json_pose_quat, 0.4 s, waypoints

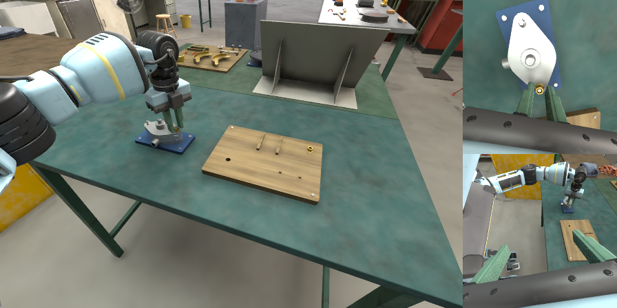R 345 -166 397, 14 81 -57, 98 -4 19, 110. L 666 288 68, 1 -1 -100, 83 -55 1, 20. Camera 207 18 422, 72 16 -68, 22 -98 0
{"right": {"position": [0.345, -0.166, 0.397], "rotation": [0.252, -0.608, -0.646, -0.387], "gripper": 0.110}, "left": {"position": [0.666, 0.288, 0.068], "rotation": [0.006, 0.881, 0.472, 0.001], "gripper": 0.020}}

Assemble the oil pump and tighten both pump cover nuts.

{"left": {"rotation": [0.005, 0.608, 0.794, -0.002]}}
